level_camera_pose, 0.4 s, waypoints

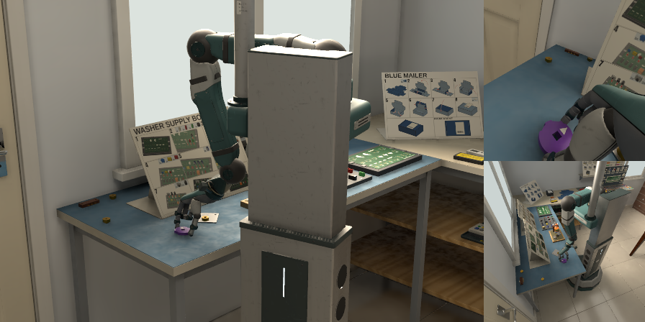R -176 829 1943, -29 92 -26, -66 0 75, 31, tips 14 14 125, 15 77 126, 6 44 70. Base. Camera 1625, 0 31 95, 100 1 0
R456707736471592474434500575031t500500500i500500500m500500500 B500500500

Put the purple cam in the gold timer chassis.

R457708736446579471452500588017t500503500i500497500m500500501
